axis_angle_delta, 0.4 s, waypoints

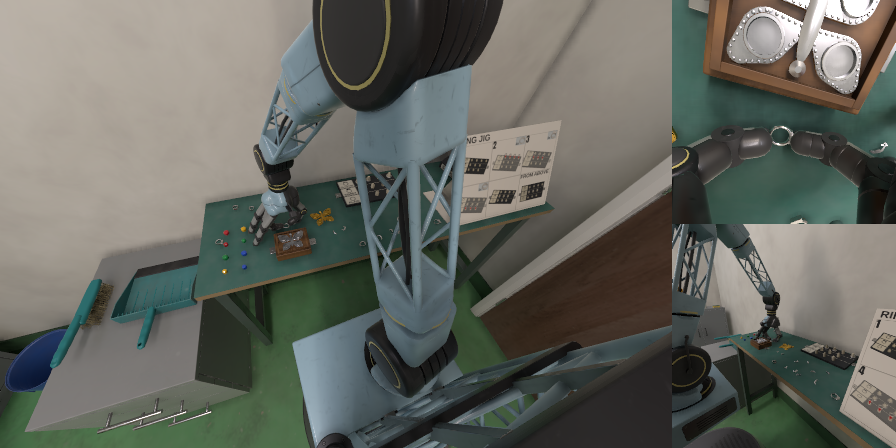R 553 169 6, -1 7 -100, -16 98 7, 16, tips 0 -23 158, 30 112 167, 0 16 160, -30 111 168. Camera 12 177 624, 60 -22 -77, -35 -94 0

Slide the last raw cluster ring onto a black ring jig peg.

position: 3.0 -2.6 2.9; rotation: 0.01 -0.01 -1.00 6.5; gripper: 0.0; thumb: 0.0 0.3 -0.1; index: 0.0 -0.1 0.0; middle: 0.0 -0.2 -0.1; ring: 0.0 -0.1 0.0
